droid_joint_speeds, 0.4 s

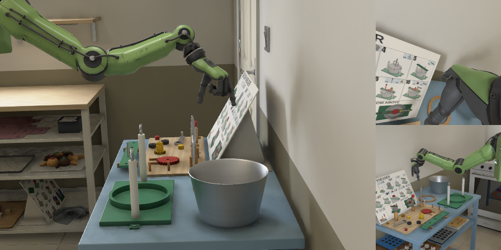R joints 42 35 62 -81 44, 605 -538 230, 0 0 -100, 46 -89 0, 69, tips 15 -11 123, 15 104 124, 7 43 75, -10 40 66. Torso joints 806. Base. Camera -368 -1904 571, 52 82 -24, 84 -54 -3

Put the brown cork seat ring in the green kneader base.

[-0.27, 0.14, 0.10, -0.11, 0.49, 0.62, 0.000, 0.038, -0.030, 0.003, -0.053, -0.045, 0.000, 0.000, 0.000, 0.000, 0.000, 0.000, 0.000, 0.000, 0.000, 0.000]
